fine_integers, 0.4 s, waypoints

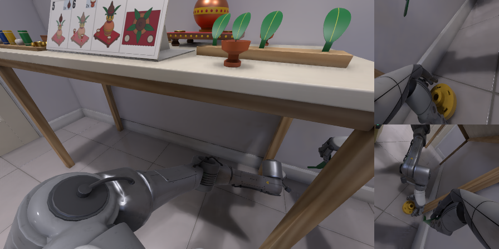R 819 -157 316, 25 3 -97, -9 100 1, 0, tips 17 43 134, 25 56 134, 6 59 134, -11 55 132. L 782 -29 58, 4 3 -100, -94 34 -3, 94, tips 10 5 134, 24 -104 137, 6 -107 135, -11 -108 131. Base. Head 38 34. Camera 124 54 778, 65 51 -56, 62 -79 0
81915,-15725,31618,-1260,28879,296,0,1729,4269,13365,2453,5606,13414,608,5871,13448,-1122,5452,13158,78181,-2851,5825,-17779,25297,52,9408,959,452,13372,2431,-10438,13712,632,-10713,13511,-1149,-10755,13146,0,0,0,6665,5897

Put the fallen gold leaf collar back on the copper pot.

81882,-15673,31657,-1265,28883,272,0,1935,5201,13058,2287,4777,13049,651,5508,13253,-1125,5537,13160,78187,-2801,4386,-17782,25238,0,9286,972,171,13368,2524,-11127,13538,636,-10652,13514,-1153,-10592,13149,-13,-54,-2,6591,5920
